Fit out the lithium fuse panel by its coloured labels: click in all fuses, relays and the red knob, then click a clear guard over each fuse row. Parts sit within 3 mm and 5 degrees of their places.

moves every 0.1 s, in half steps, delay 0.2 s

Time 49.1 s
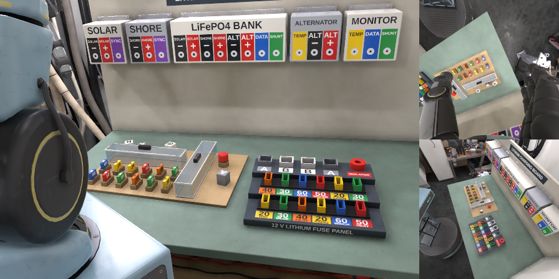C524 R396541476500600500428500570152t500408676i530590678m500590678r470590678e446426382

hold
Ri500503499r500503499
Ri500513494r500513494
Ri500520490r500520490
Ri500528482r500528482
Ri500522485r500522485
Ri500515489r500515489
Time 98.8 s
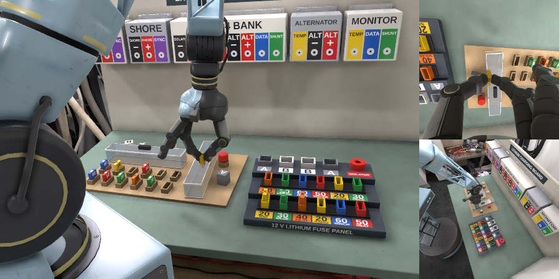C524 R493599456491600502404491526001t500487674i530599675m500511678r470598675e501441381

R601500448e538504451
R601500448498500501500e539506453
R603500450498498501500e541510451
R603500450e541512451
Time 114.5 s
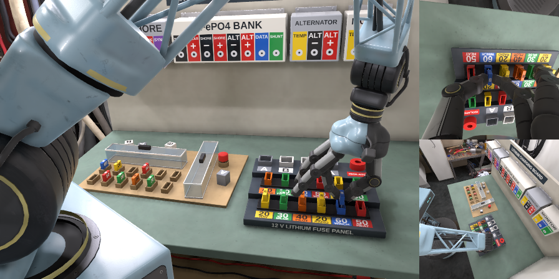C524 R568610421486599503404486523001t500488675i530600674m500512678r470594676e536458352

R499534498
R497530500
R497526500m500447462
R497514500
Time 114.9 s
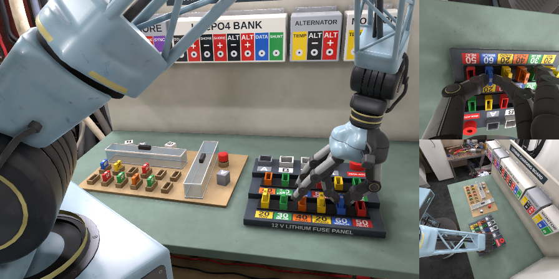C524 R568613421487599503404486523001t500489674i530600674m500513677r470594676e538460353

R497502500
R497498500
R497496500
hold
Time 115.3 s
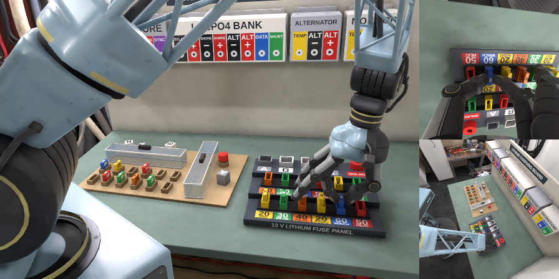C524 R568612421486599503404486523001t500489674i530600674m500513677r470594676e537459352

hold
Rt500518491m500470485
Rt500500499m500499500
Rt500499500m500500501
Rm500501500
R500500500t500501499
Rt500500499i500502499m500500499r500502499
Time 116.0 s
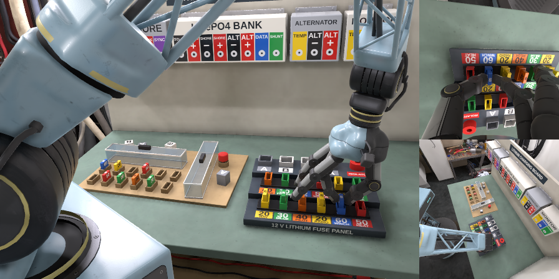C524 R568612421486599503404486523007t500485675i530600674m500515679r470594676e537459352

Rt500497499m500503499
Rt500496500m500504499
hold
Ri500507496m500501500r500509496
Rt500498501i500512492r500518490
Rt500498501i500512492r500517490
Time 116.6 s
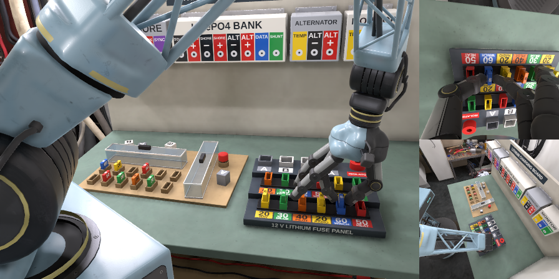C524 R568612421486599503404486523013t500482675i530602674m500518678r470596675e537459352

R500492500t500498501i500510493r500516490
R500480500i500511492r500511492
R489466506i500509493r500510493
R470460513500502500500r500506495
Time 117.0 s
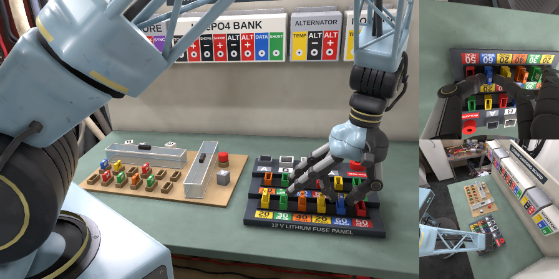C524 R568611421486599503404486523014t500481675i530616665m500518678r470616664e536458352

R443466528i500505496
R416478541t500499500r500502498
R397490550499500498500
R391498552
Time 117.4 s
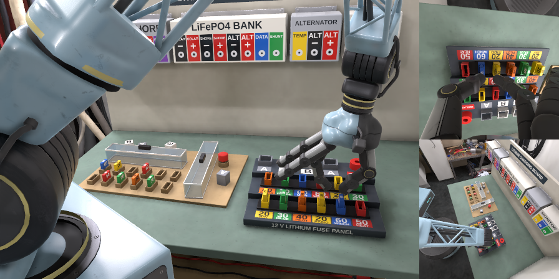C524 R562605424487599503404486524015t500480676i530623659m500518678r470623658e532453352

R391498552499502498500i500502498
R391500552499502498500
R391500552
R391500555502500499500i500503497
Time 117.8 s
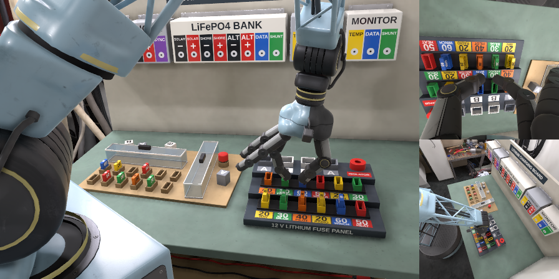C524 R541604435488599503404488525015t500479676i530623659m500518678r470624657e523448362

R393500554502502499500
R391498552
R390498553499500498500
R391500552499500498500
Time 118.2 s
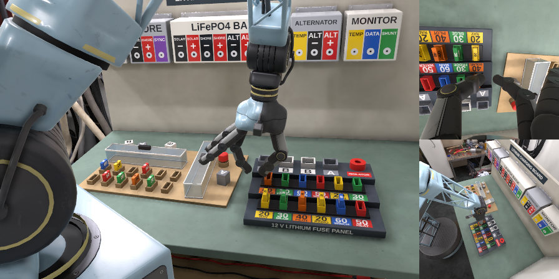C524 R519604445490599503404489526016t500479676i530622659m500518678r470624657e513445373

R391500552
R391500552500502500500
R391500552
R390500553500502497500
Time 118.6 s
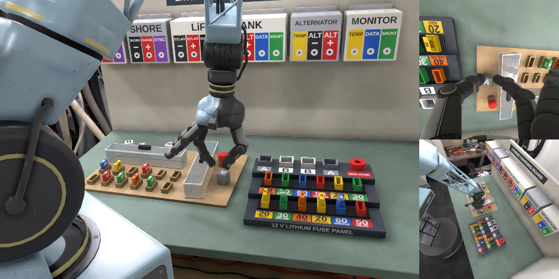C524 R497604456491600502404491526016t500479676i530622659m500518678r470625657e502443385

R391500552
R391498552
R393500554500500500500
R393504554499500498500
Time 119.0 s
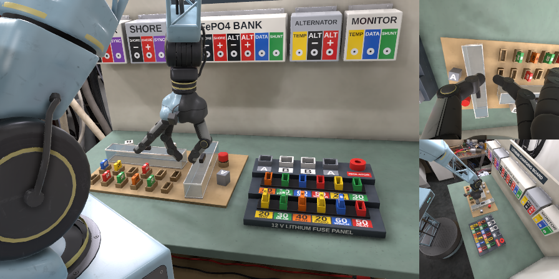C524 R475604467493600502404492528016t500479676i530622659m500518678r470625657e490444396

R401514548
R421524537502502499500
R448530524502502499500
R472530513
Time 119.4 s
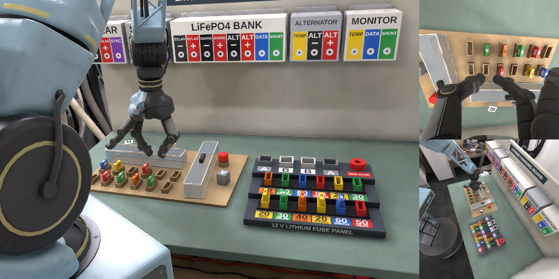C524 R453605478494600501404494528016t500479676i530622659m500518678r470625657e479447407

R491522504
hold
hold
R500500500
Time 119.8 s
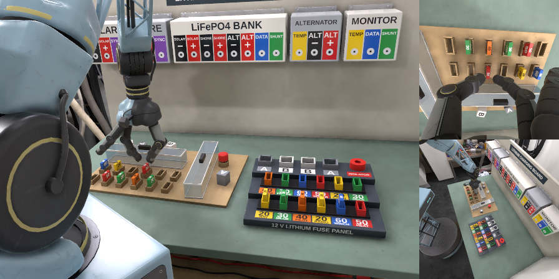C524 R446611481494600501404494529016t500479676i530622659m500518678r470625657e474451413

hold
hold
R500508500
R500518500
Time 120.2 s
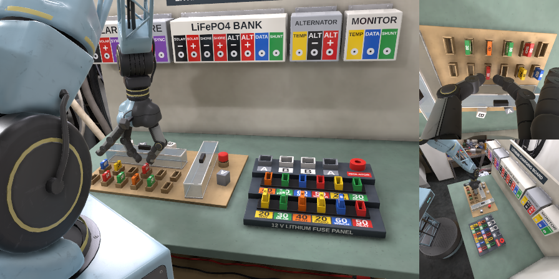C524 R446611481494600502404494529016t500479676i530622659m500518678r470625657e474451413

R500524500
R500522500
R502516499
R503512500
